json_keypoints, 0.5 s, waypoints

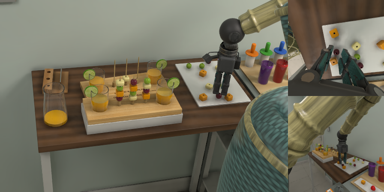R 530 -281 59, -1 0 -100, 69 -73 0, 27. Base. Camera -300 770 955, 62 -51 -59, -60 -80 7
{"arm": {"points": [530.9, -280.6, 179.4, 514.1, -263.8, 59.5, 546.3, -298.0, 59.4]}, "base": [0.0, 0.0, 0.000]}

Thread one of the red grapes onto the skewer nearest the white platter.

{"arm": {"points": [532.6, -281.7, 149.2, 516.0, -264.8, 29.3, 548.2, -299.0, 29.2]}}
